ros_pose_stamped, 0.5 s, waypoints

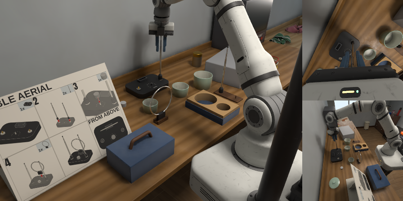R 694 -75 193, 1 0 -100, -63 -77 -1, 21. Camera -292 651 652, 71 -48 -52, -56 -83 0
pose: {position: {x: 0.6939, y: -0.0748, z: 0.1934}, orientation: {x: -0.942, y: 0.336, z: -0.004, w: 0.002}}
gripper: {position: 0.0205}

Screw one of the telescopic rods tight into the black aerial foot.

pose: {position: {x: 0.6934, y: -0.0751, z: 0.1934}, orientation: {x: -0.943, y: 0.333, z: -0.004, w: 0.002}}
gripper: {position: 0.0000}
